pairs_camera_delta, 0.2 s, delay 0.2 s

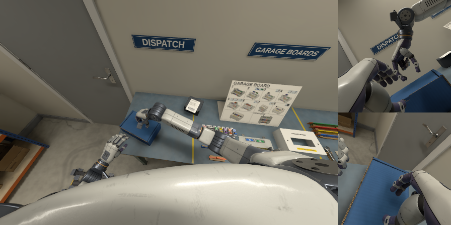R -165 70 716, -11 62 78, -77 -55 33, 49, tips 15 14 125, 24 78 126, 7 77 126, -9 40 66, -21 39 59. L -250 170 654, 40 -31 86, -27 86 43, 44, tips 15 -17 124, 21 -77 126, 4 -77 126, -12 -77 121, -28 -79 109. Base. Head -8 57. Camera 761, 0 -55 -84

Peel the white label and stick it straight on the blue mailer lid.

R: position x=+90 y=-43 z=-4 rotation rx=+12.8 ry=+12.3 rz=+18.6 grip=-9 thumb thumb_x=+0 thumb_y=+7 thumb_z=+0 index index_x=-1 index_y=-6 index_z=+0 middle middle_x=+0 middle_y=-5 middle_z=-1 ring ring_x=+0 ring_y=+0 ring_z=+0 little little_x=-1 little_y=+0 little_z=+0 | L: position x=+1 y=+0 z=+0 rotation rx=+0.2 ry=+0.0 rz=+0.0 grip=+1 thumb thumb_x=+0 thumb_y=+0 thumb_z=+0 index index_x=+0 index_y=+0 index_z=+0 middle middle_x=+0 middle_y=-1 middle_z=+0 ring ring_x=+0 ring_y=+0 ring_z=+0 little little_x=-1 little_y=+1 little_z=-1 | head pan=+0.1 tilt=+0.0
